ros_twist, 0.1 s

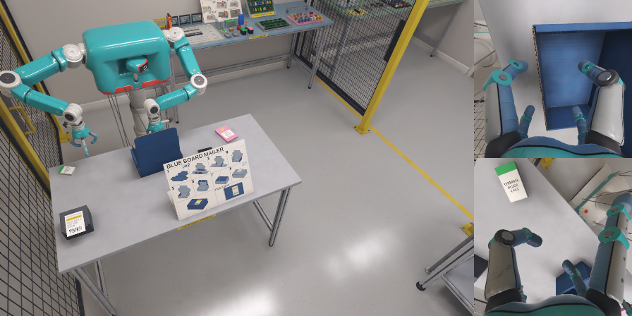R 340 -352 1003, 1 -1 -100, 4 100 -1, 46, tips 0 -29 111, 96 0 109, 0 30 111, -95 0 110. L 401 11 961, 10 0 -100, 71 70 7, 99, tips 0 56 123, 56 0 123, 0 -56 123, -56 0 123. Base. Camera 1692 -203 2185, -59 34 -74, 44 89 5

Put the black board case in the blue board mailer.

right_twist: {linear: {x: 0.000, y: 0.000, z: 0.000}, angular: {x: 0.00, y: 0.00, z: 0.00}}
right_gripper: {position: 0.046}
right_thumb: {thumb_x: 0.000, thumb_y: 0.000, thumb_z: 0.000}
right_index: {index_x: 0.000, index_y: 0.000, index_z: 0.000}
right_middle: {middle_x: 0.000, middle_y: 0.000, middle_z: 0.000}
right_ring: {ring_x: 0.000, ring_y: 0.000, ring_z: 0.000}
left_twist: {linear: {x: -0.068, y: 0.157, z: 0.009}, angular: {x: 0.07, y: 0.08, z: -0.62}}
left_gripper: {position: 0.099}
left_thumb: {thumb_x: 0.000, thumb_y: 0.000, thumb_z: 0.000}
left_index: {index_x: 0.000, index_y: 0.000, index_z: 0.000}
left_middle: {middle_x: 0.000, middle_y: 0.000, middle_z: 0.000}
left_ring: {ring_x: 0.000, ring_y: 0.000, ring_z: 0.000}
cmd_vel: {linear: {x: 0.000, y: 0.000}, angular: {z: 0.00}}
